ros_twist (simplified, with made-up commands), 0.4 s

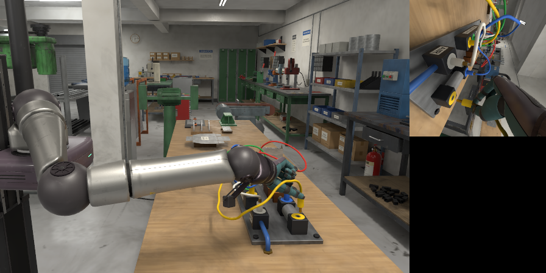R 751 -28 122, 83 8 -55, -5 100 6, 0, tips 15 36 125, 16 54 126, 6 44 66, -10 42 59, -22 41 53. Base. Camera 540 -810 450, -4 97 -22, 100 4 1

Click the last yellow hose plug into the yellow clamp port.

twist: {linear: {x: -0.005, y: 0.005, z: -0.019}, angular: {x: -0.06, y: 0.12, z: 0.00}}
gripper: {position: 0.000}
thumb: {thumb_x: 0.000, thumb_y: 0.000, thumb_z: 0.000}
index: {index_x: 0.000, index_y: 0.000, index_z: 0.000}
middle: {middle_x: 0.000, middle_y: 0.000, middle_z: 0.000}
ring: {ring_x: 0.000, ring_y: 0.000, ring_z: 0.000}
little: {little_x: 0.000, little_y: 0.000, little_z: 0.000}
cmd_vel: {linear: {x: 0.000, y: 0.000}, angular: {z: 0.000}}
